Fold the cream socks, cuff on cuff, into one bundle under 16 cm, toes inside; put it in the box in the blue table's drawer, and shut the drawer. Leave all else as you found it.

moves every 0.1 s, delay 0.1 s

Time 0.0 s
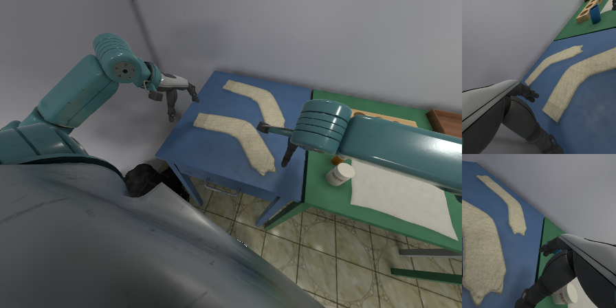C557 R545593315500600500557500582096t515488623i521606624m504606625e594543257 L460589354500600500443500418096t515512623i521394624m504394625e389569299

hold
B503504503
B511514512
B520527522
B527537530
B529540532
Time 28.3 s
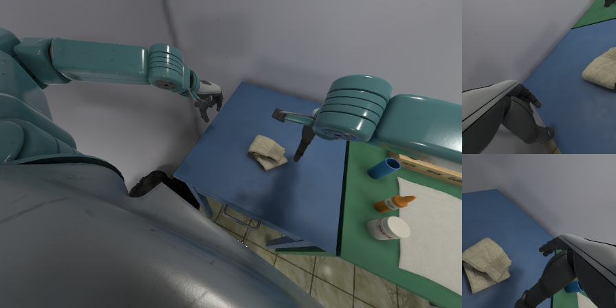C557 R548585316500600499556501583096t515488623i521606624m504606625e596536256 L485593352500600500442500418030t515485624i515422625m506457574e397536322

R468514522500506500500
R476510517500504500500
R486506510501502500500
hold
hold
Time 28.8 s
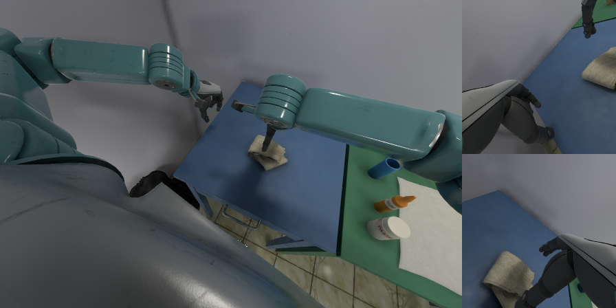C557 R533592326500600500564500577096t515488623i521606624m504606625e579539267 L485593352500600500443500418030t515485624i515422625m506457574e398536322

R500500500
hold
hold
Lt500503501i501495501m500500505
Lt500512502i503486502m499495523
Lt500519501i505477500m498472544
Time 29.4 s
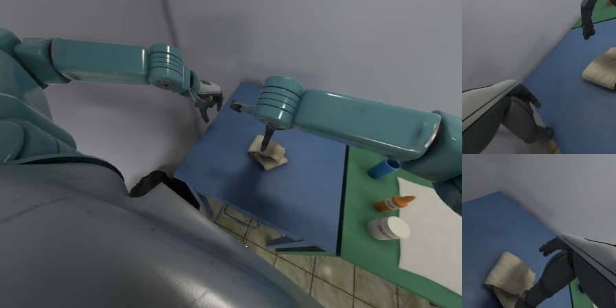C557 R533592327500600500564500577096t515488623i521606624m504606625e578539267 L485593352500600500443500418033t515486624i515420626m506457577e398536322

Lt501521499i505478498m497449545
Lt500517497i504486497m497442527
Lm501467509
Lm501481500
hold
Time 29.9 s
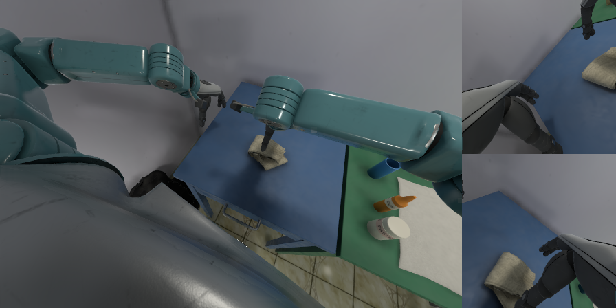C557 R533592326500600500564500577096t515488623i521606624m504606625e578539267 L485593352500600500443500418096t515511623i521395624m503400626e398536322

Lm500494499
Rt500496499i500505498m500502499
Rt500488494i500513493m500509495
Rt500482489i500518488m500513491
Rt501482487i500517487m500521485
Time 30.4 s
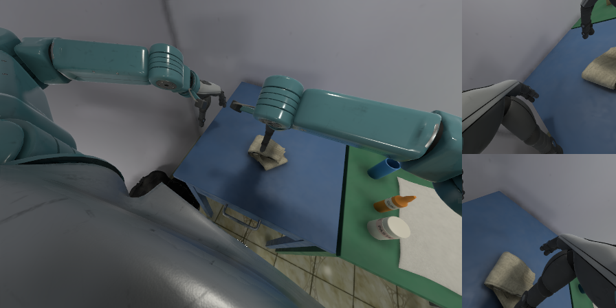C557 R533592326500600500564500577096t515480620i521613621m504611623e578539267 L485593352500600500443500418096t515512623i521395624m504393625e398536322

Rt504487488i500513487m500515488
Rt500493493i500508492m500511492
hold
hold
R501510502499502501500t499502502i500498502m500497503 Lt500492502i500507502m500503500
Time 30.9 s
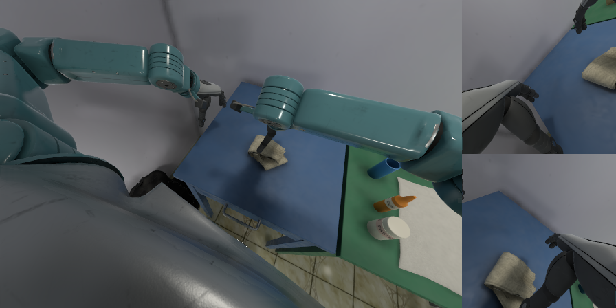C557 R533592327500600500564500577096t515464607i521629607m504630609e578539267 L485593352500600500443500418096t515512623i521395624m504393625e398536322

R501522504499503501500t500504504i500495504m500495504 Lt500486502i500514502m500509500
R501535505499503501500t500504504i500495504m500494504e494523500 Lt500483501i500516501m500512500
R501543505499503501500t500504504i500495504m500494504e491535498 Li500512500m500512500
R501544504499503501500t500503503i500496504m500495504e492535497 Lt500490500i500510500m500512500
R500539502t500503503i500496504m500496504e493531495 Lt500489500i500512500m500512500
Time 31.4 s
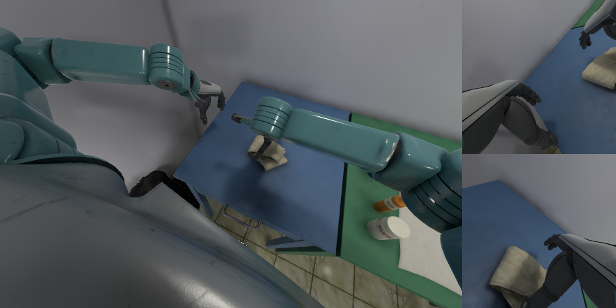C557 R533607329498600498568503573096t515469611i521624612m504623614e576549267 L485593352500600500443500418071t515495624i521412625m504407625e398536323

R500529501t500503502i500496504m500496504e495526494 Lt500486500i500512500m500512500
R500520500t500503501i500494504m500495503e496518495 Lt500488500i500511500m500512500
Rt500503501i500493504m500494503 Lt500490500i500507500m500512500
Ri500493504m500494503 Lt500493500i500505500m500512500
Ri500495503m500495503 Lt500498500i500504500m500505500
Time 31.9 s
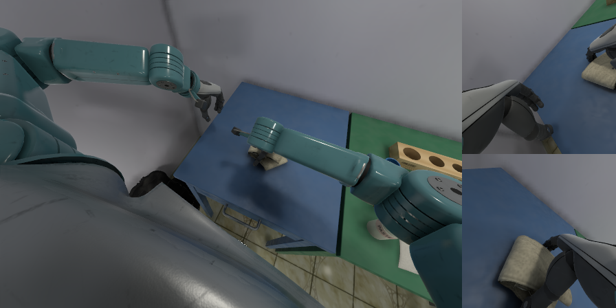C557 R534619329498600498568503573096t515473614i521616618m504616619e573560265 L485593352500600500443500418037t515479625i521427626m504425625e398536323

R500499500t500501501i500496503m500496503 Lt500501500i500501500
R500499500t500503502i500496503m500495503 Lt500497499i500504499m500501499
R500498500t500504503i500495503m500495503 Lt500498500i500501500m500502500
Rt500505503i500493503m500494503 Lt500496500i500503500m500501500
R500499500t500505503i500493503m500494503 Lt501493499i500505499m500502500
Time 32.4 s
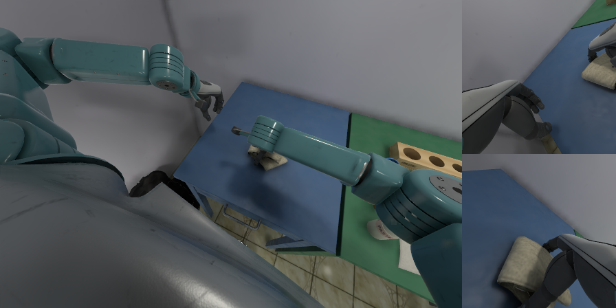C557 R534618329498600498568502573096t515478617i521609623m504611623e573559265 L485593352500600500443500418030t515475624i521431625m504430625e398536323

Rt500504502m500494502 Lt500501500i500499500m500501500
Rt500504502m500493501 Lt500502500i500498500
Rt500505503i500496501m500493501
Rt500504503i500496501
Rt500505502i500496500m500495500
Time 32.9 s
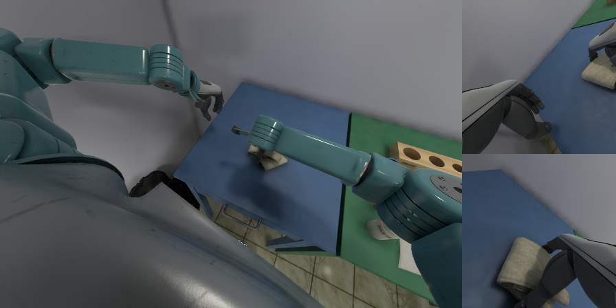C557 R534617329498600498568502573096t515484621i521601626m504606625e574559265 L485593352500600500443500418029t515475624i521431625m504431625e398536323

Rt500506502i500496499m500494500
Rt500507502m500494500
Rt500507502i500496500m500493501
Rt500507501i500494500m500493501
hold
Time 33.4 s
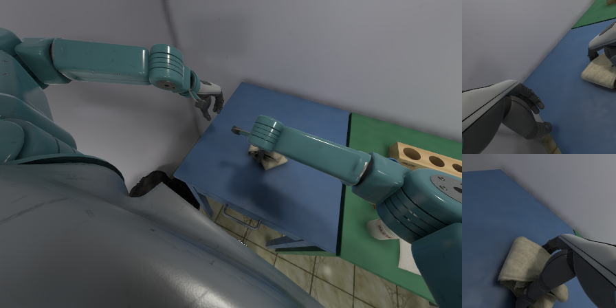C557 R534617329498600498568502573091t515492624i521595625m504600625e573559265 L485593352500600500443500418029t515475624i521431625m504431625e398536323

Ri500495500m500494500
Ri500494500m500495500
Rt500501499i500494500m500494500
Rt500504499i501494500m500494500
Rt500505500i501494500
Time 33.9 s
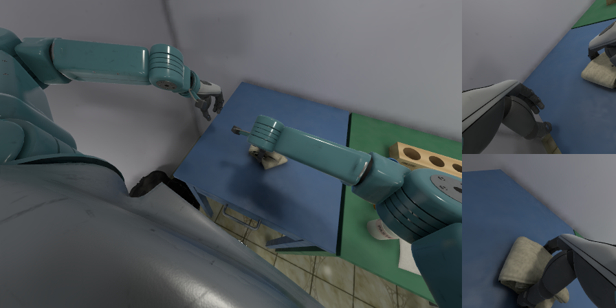C557 R534617329498600498568502573079t515497624i521586625m504595625e573559265 L485593352500600500443500418029t515475624i521431625m504431625e398536323

Rt500506500i500494500m500494500
Rt500507500m500495500
Ri500495500m500495500
Rt500506500i500495500m500495500
Rt500506500i500495500m500495500
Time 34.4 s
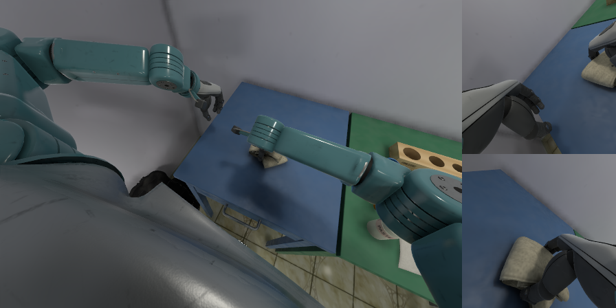C557 R534617329498600498568502573064t515505624i521581625m504587625e573559265 L485593352500600500443500418029t515475624i521431625m504431625e398536323

Rt500506500i500495500m500495500
Rt500506500i500495500m500495500
Rt500506500i500495500m500496500
R500500499t500505500i500495500m500496500
R500493499500503500500t500505500i500495500m500496500
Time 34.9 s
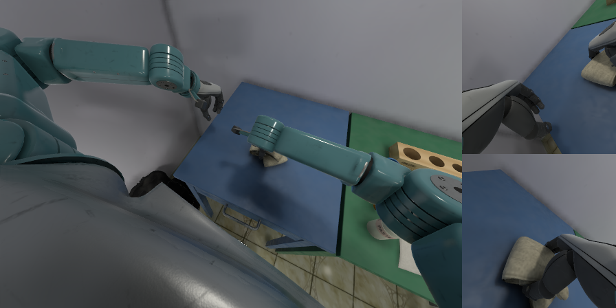C557 R534617329498600498568502573051t515512624i521577625m504580625e574559265 L485593352500600500443500418029t515475624i521431625m504431625e398536323

R501485500500506500500t500505500i500495500m500496500
R503478499500508500500t500505500i500495500m500496500
R509476495500510499500t500504500i500495500m500496500e504485503 L502500500
R522480488500513499500t500504500i500495500m500496500 L509501497501500499500
R534486483500515499500t500504500i500495500m500496500 L518502494502500499500
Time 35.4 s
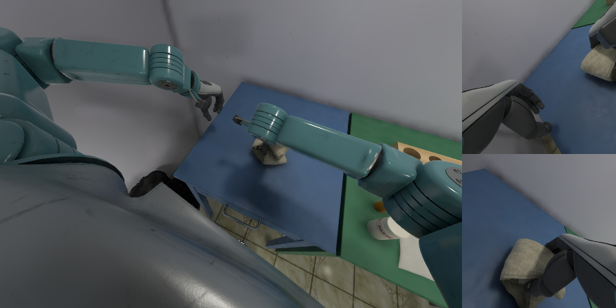C557 R536608327499600499577502563039t515518624i521569625m504574625e574555266 L485593352500600500443500418029t515475624i521431625m504431625e398536323

R539490480500516500500t500504500i500495500m500496500e528487490 L529503491503500498500
R540491480500515500500t500504500i500495500m500496500e529475491 L537504489504500497500
R540491479500515499500t500504500i500495500m500496501e528472489 L540504487505500497500e539501525
R541491479500516499500t500504500i500494500m500496501e525474488 L541504487505500497500
R540491479500516499500t500505500i500494500m500496500e525479485 L541503487505500496500
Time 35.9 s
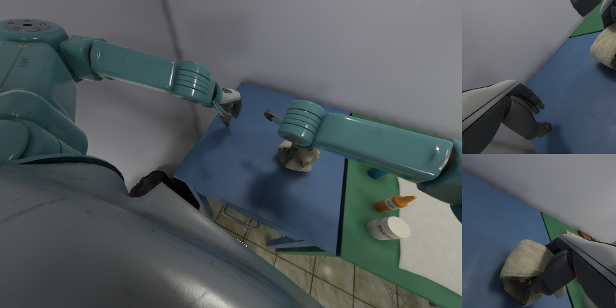C557 R556603317499600500592501539028t515522624i521562626m504568625e588546261 L502595347505600507443508418029t515475624i521431625m504431625e411537332

R538492480499515500500t500505500i500494500m500494500e522479485 L541504487505500496500
R532494483499512500500t500505500i500493500m500494500e517483487 L540503488505500497500
R524494488500509499500t500505500i500493499e512486490 L538503488504500497500
R512497493t500506500i500492499m500494500e506492495 L531504490503500497500
R504499498t501507500i500492499m500494500 L523502493503500498500
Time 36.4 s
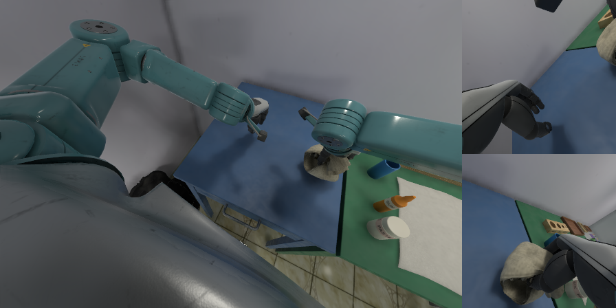C557 R573600308500600501598500518017t514526625i522555626m505561626e598536254 L523596341510598515444518419029t515475624i521431625m504431625e435540341

R500500500499500500500t501508499i500492498m500494499 L512501496
Rt501503499i499496498m500494499
Rm500494499 L500500500500500499500
hold
Rm500495500
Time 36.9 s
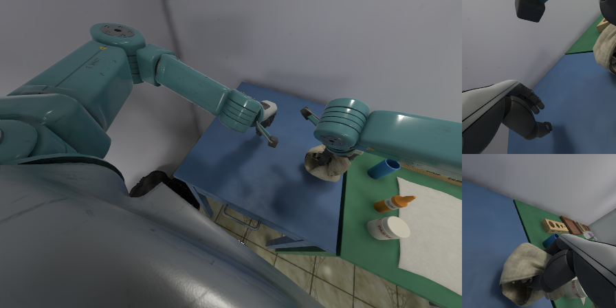C557 R573599308500600500598500518013t514524625i521551626m504553626e599535254 L528597339512598517444521420029t515475624i521431625m504431625e442542342

Rm500495500
Rm500494500
Rt502512498i500494498m500498498
Rt502518497i499491497m500497497
Rt502522495i499489496m500496497
Rm500495497
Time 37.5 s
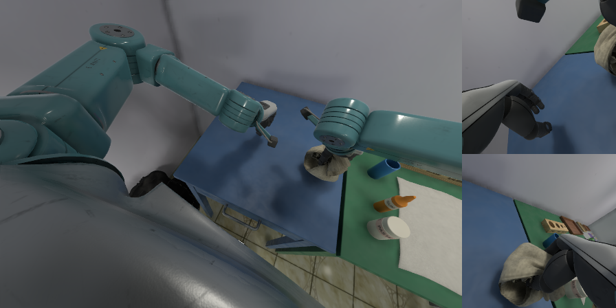C557 R573599308500600500598500518010t514524625i521549625m504551626e599535254 L528597339512598517444521420029t515475624i521431625m504431625e442542342

hold
Ri498488495
hold
hold
Rt503520495
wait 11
B499500500
B498500500
B496500501
R500500500 B495500502
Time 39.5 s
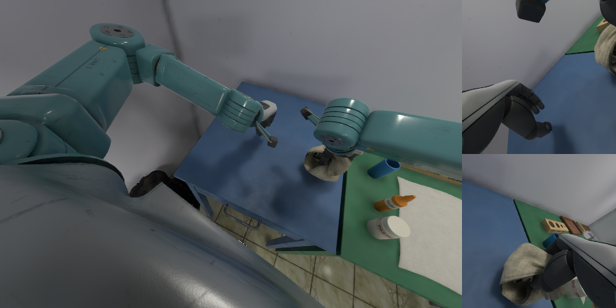C557 R573599308500600500598500518009t513526625i520549625m504551626e599535254 L528597339512598517444521420029t515475624i521431625m504431625e442542342

B494500502
B493499502
B491499502
B490500503
B490500503
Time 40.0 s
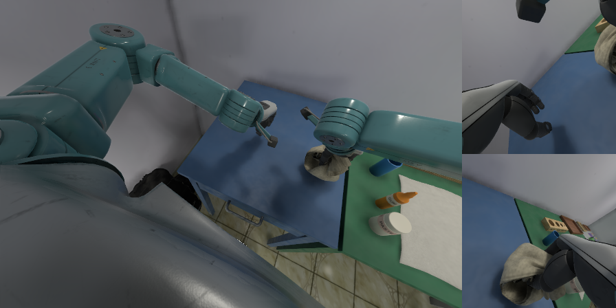C557 R573600308500600500598500518009t513526625i520549625m504551626e599535254 L528597339512598517444521420029t515475624i521431625m504431625e442542342

B490500503
L501500500 B490500503
B490500502
B491500502
B492500502
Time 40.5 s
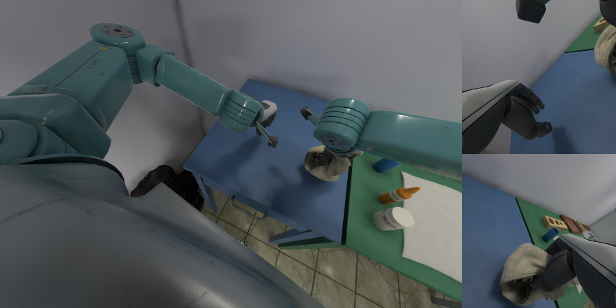C557 R573599308500600500598500518009t513526625i520549625m504551626e599535254 L528597339512598517444521420029t515475624i521431625m504431625e442542342

B493500502
B494500502
B495500502
hold
B499500500
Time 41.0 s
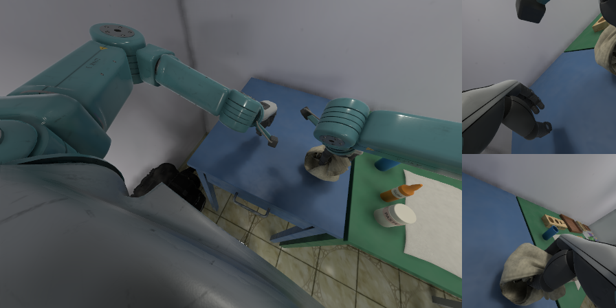C557 R573599308500600500598500518009t514526625i520549625m504551626e599535254 L528597339512598517444521420029t515475624i521431625m504431625e442542342

B495500501
B485499504
B473499508
B461499511
B452499513
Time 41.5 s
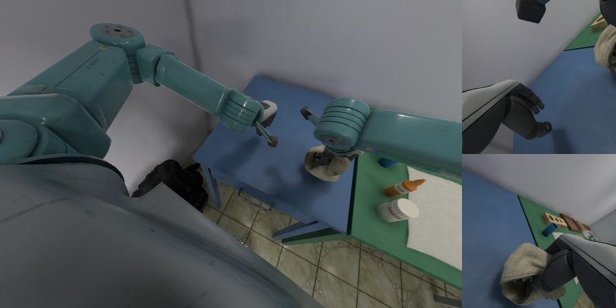C558 R573600308500600500598500518009t514526625i520549625m504551626e600535255 L528597339512598517444521420029t515475624i521431625m504431625e444542343

B444499515
B439499517
B436498518
B436498518
B438498518
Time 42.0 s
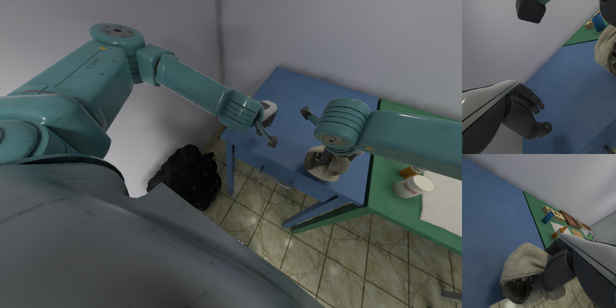C557 R573599308500600500598500518009t514526625i520549625m504551626e601535256 L528597339512598517444521420029t515475624i521431625m504431625e445542345

B442498516
B449498514
B458499512
B468500509
B479500506
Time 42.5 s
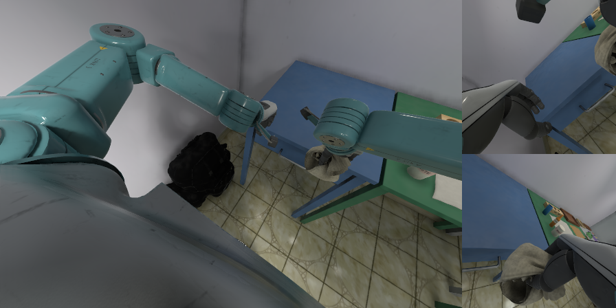C557 R573599308500600500598500518009t514526625i520549625m504551625e600535255 L528597339512598517444521420029t515475624i521431625m504431625e444542344

B491500503
hold
hold
hold
hold
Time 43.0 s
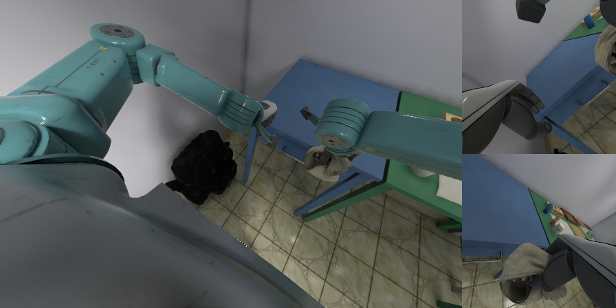C558 R573600308500600500598500518009t514526625i520549625m504551625e598535253 L528597339512598517444521420029t515475624i521431625m504431625e442542341

hold
hold
hold
R501500500500497500500 L507506498502500499500
R501500500500493500500 L515513495504500497500
R503500501500490500500 L524521492507500495500
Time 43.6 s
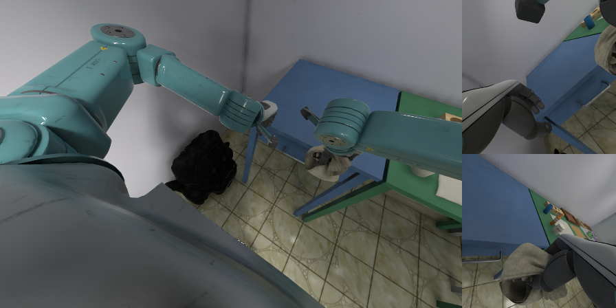C557 R573599308500600500598500520009t514526625i520549625m504551625e599535253 L529597339513598518444522420029t515475624i521431625m504431625e443542342

R503500501500487500500 L531527491509500494500
R504499501500485500500 L536532489511500493500e542530491
R504499501500484500500 L538533488512500492500e544531487
R504500501500484500500 L538533487512500492500e542532482
R503500501500484500500 L537534488511500492500e539533477
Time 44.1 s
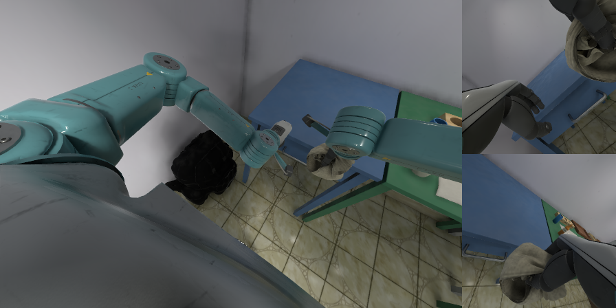C557 R575599309500600500591500542009t516526625i520549625m504551625e603533249 L545611335523591534448541425029t515475624i521431625m504431625e462556338

R504499501501484500500 L535537493510500493500e534532475
R504500501500484500500 L530541498508500494500e529530474
R504500501500484500500 L522543506e520525478
R504500502500484500500 L515541512e512520481
R503500501500484501500 L510534515e508515486
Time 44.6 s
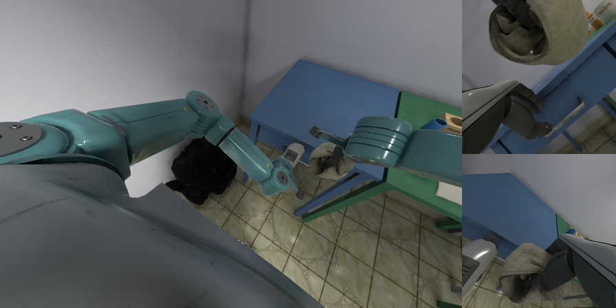C557 R577599309501600500575500566009t517525625i520549625m504550625e608531243 L562631333532582547453557433029t515475624i521431625m504431625e479572325

R503500501500486501500 L508525513e507510489
R503500500500489500500 L506519511500500500500
R502499501500492500500 L504514509
R501499500500495500500 L502509505
hold
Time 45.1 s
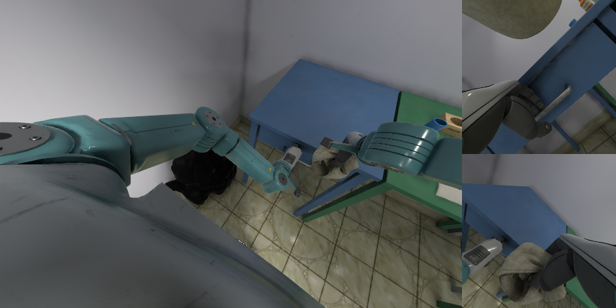C557 R578599310500600500558500581009t518525626i520549625m504549625e612531237 L567644338532582547453557433028t515475624i521431625m504432625e482578319

Lm500497501
R500501501
Lm500496501
Lt500495500i500504500m500503501
L500501503
Li500504500m500504501
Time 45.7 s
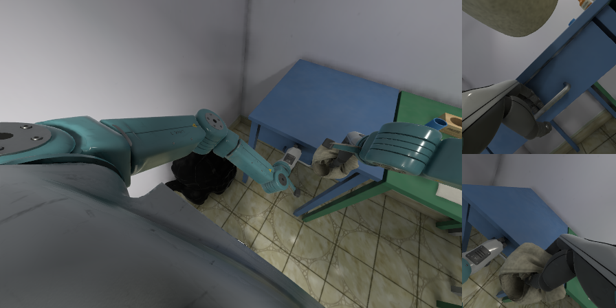C557 R579599310500600500557500582009t518525626i520549625m504549625e612531237 L567645339533582547453558433024t515473624i521433625m504435625e483578319

Lt500496500i500504500m500505500
Lt500496500i500504500m500505500
Li500504500m500505500
Lt500496500i500505500m500505500
Lt500496500i500505500m500505500
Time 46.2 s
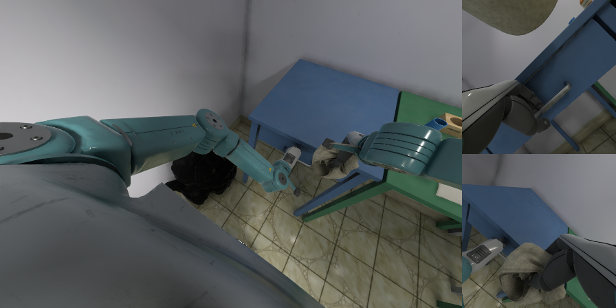C557 R578599310500600500557500582009t518525626i520549625m504549625e612531237 L567645339532582547453557433012t515467624i521439625m504442625e483578319

L498500496t500496500i500505500m500505500
L493499490t500496500i500505500m500505500
L487499481t500496500i500505500
L481500472t500496500i500501499m500501499e492504502
L477501465t500496500i500500499e491505501
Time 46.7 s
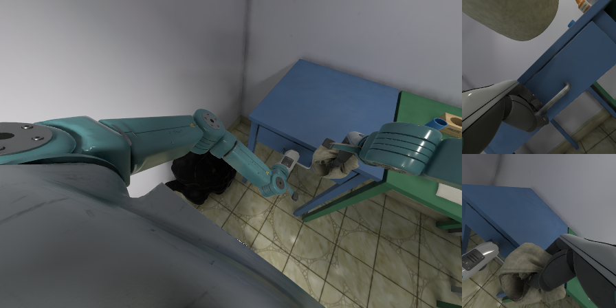C557 R578599310500600500557500582009t518525626i520549625m504549625e612531237 L563644334532582547453557433000t516461624i521445626m504448626e481579319

L474501462i500501499m500501499e486512497
L473500461t500495498i500507499m500504499e482518493
L473500460t501486494i499513496m500507497e480521490
L473500461t502477488i498518492m501510495e481521488
L473500461t503476488i498518492e486518487
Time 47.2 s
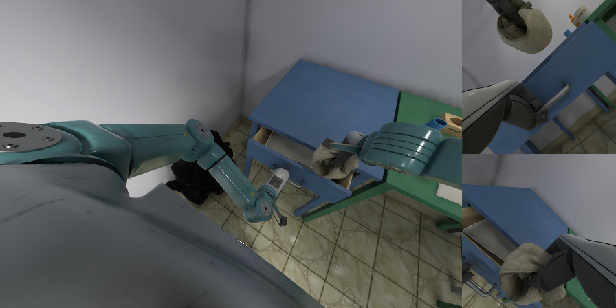C557 R578599310500600500557500582009t518525626i520549625m504549625e612531237 L550645314532582547453557432000t515457623i521447625m504450624e473586317

L473499461i500518492m501508496e486519485
L473498460e482521481
L474498460e477524476
L475498461e473524471
L479498466t503477488e473522471
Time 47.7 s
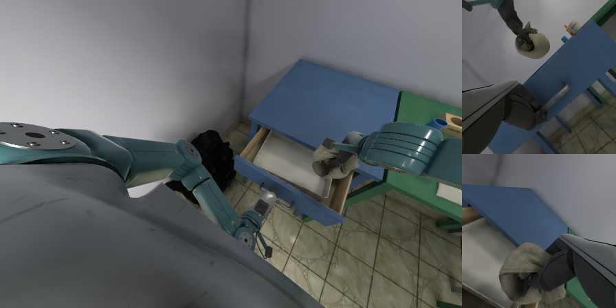C557 R578599310500600500557500582009t518525626i520549625m504549625e612531237 L535645294532582547453557432000t516456623i521448625m505452624e463597308

L484498473e478516476
L490498483t503476488e486509484
hold
hold
L502498499
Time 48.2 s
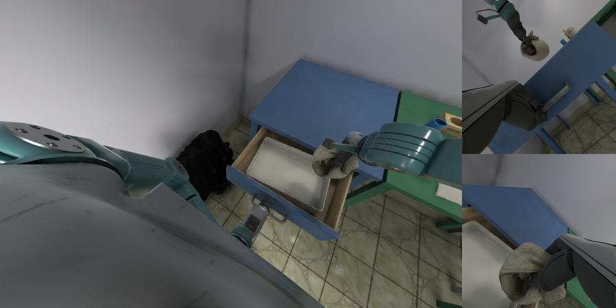C557 R579600310500600500557500582009t518525626i520549625m504549625e612531237 L528645284532582547453557432000t516457623i521449625m505453624e454604298

hold
Lt504476488
R499500500
R493505503500499500500
R485511507500497500500
R477519512500496500500
R472527514500495500500
R475536512501496500500
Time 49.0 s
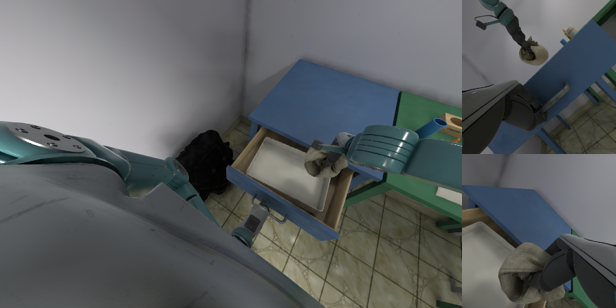C557 R573604312500600500554500584009t518525626i520549625m504549625e609534242 L528645284532582547453557432000t516457623i521449625m505453624e454604298

R482543508501497500500
R492547504 Lt505476488
R497548502
R500546500
R500542499
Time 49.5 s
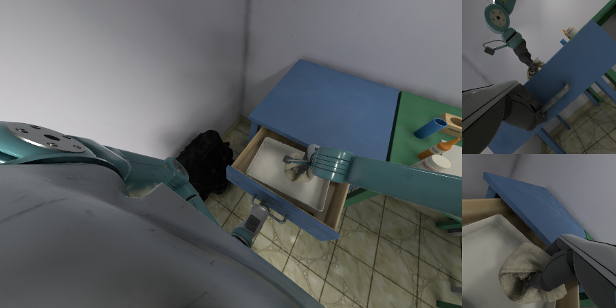C558 R565626317500600500551500586009t518525626i520549625m504549625e602548249 L528645284532582547453557432000t516457623i521449625m505453624e454604298

R500534499
R500526499
R500519500
R500516500
R500510500
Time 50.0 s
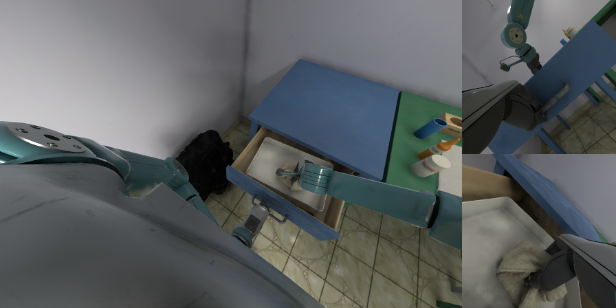C557 R565644317500600500551500586009t518525626i520549625m504549624e597559249 L528645284532582547453557432000t516457623i521449625m505453624e454604298

R501505499
Lt505476488
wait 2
Rt498516497i500495499m500502501
R501502498t497495501i502519504m499523505
Rt497474500i501544502m500547503 Lt506476488
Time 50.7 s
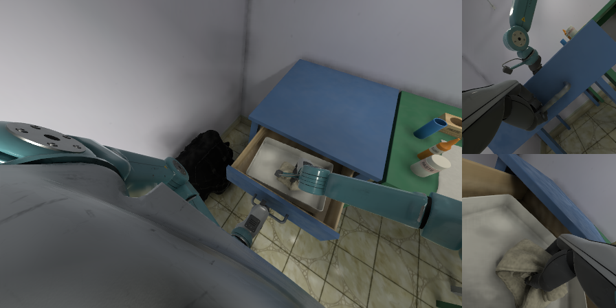C557 R565645317500600501551500586009t517526626i521551626m504551625e597560250 L529645284532582547453557432000t516457623i521449625m505453624e454604298

R501501499t499464499i500546500m500548500 Li498517491
Rt500465496i499535497m501533497
R500498500t500473493i499519496m501516496
R500497500t500490497 Li496517491
R500495500t499500500i500504499
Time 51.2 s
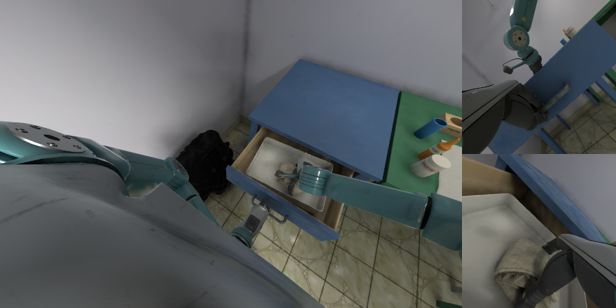C558 R565645317500600500550500586096t515485622i521602626m504603626e597560249 L528645284532582547453557432000t517457623i524450624m505453624e454604298

R500489499t500505502m500501500
R500482499t500505502
R500475500 Lt506475488
R500470500
R500460500
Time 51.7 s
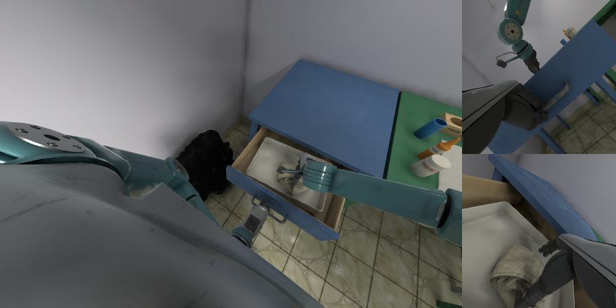C558 R565635316500600500550500586096t515489624i521604625m504605625e600554249 L528645284532582547453557432000t517457623i522449624m505453624e454604298

R502451499
R508446495 Lt507475488
R516448489
R524456483
R529464480 Lt507475487
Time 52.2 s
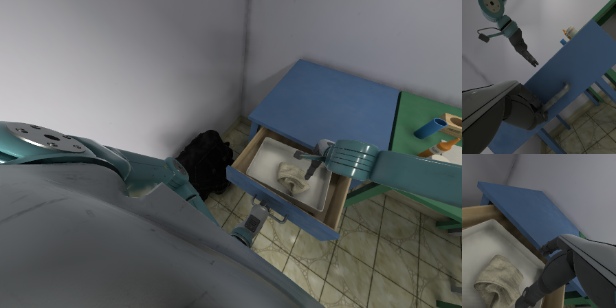C557 R570611313500600501551499586096t515490624i521604625m504604625e606540245 L528645284532582547453557432000t517457623i522449624m505453624e454604298

R526474481e518478472
R519482487
R510491493
Lt507476488i497518491
hold
